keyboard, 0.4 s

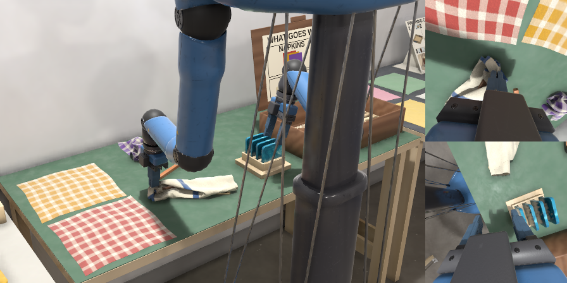R 193 705 1545, -26 96 -12, -41 0 91, 66. L -199 831 1476, -7 99 8, -58 -11 81, 2. Base. Camera 1678, 0 42 91, 100 1 0

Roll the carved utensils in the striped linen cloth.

L> a7 s2 q1 B -7 2 -1.1
